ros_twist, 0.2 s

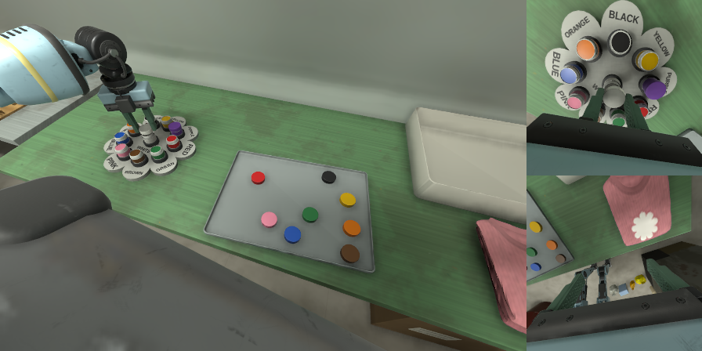R 394 -303 1083, 0 0 -100, 0 -100 0, 110. L 478 549 923, 0 0 -100, 59 -80 0, 36. Base. Head 25 52. Camera 177 32 1316, 56 26 -78, 42 -91 0

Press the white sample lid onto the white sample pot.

right_twist: {linear: {x: 0.000, y: 0.000, z: 0.000}, angular: {x: 0.00, y: 0.00, z: 0.00}}
right_gripper: {position: 0.110}
left_twist: {linear: {x: -0.003, y: 0.023, z: -0.006}, angular: {x: 0.00, y: 0.00, z: 0.00}}
left_gripper: {position: 0.028}
cmd_vel: {linear: {x: 0.000, y: 0.000}, angular: {z: 0.00}}
head: {pan: 0.00, tilt: 0.00}
